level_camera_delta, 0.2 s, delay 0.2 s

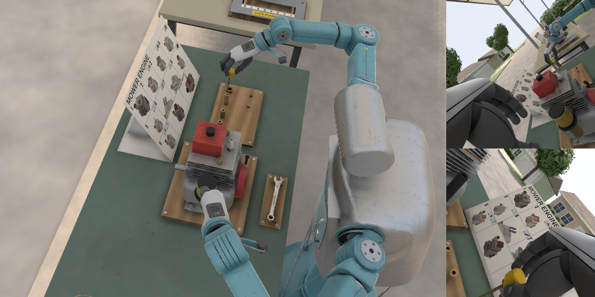R 137 1222 1213, -27 96 5, -91 -24 -34, 20, tips 15 29 125, 22 64 125, 4 64 126. L 62 1041 565, -8 94 33, 22 34 -91, 41, tips 15 -19 125, 21 -74 126, 4 -74 125. Base. Camera 2169, 7 81 58, 100 -9 0

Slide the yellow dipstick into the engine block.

R499495495500500500485t500510497i499494498m500496499 L500500500500500500499t500500500i500499500m500500500
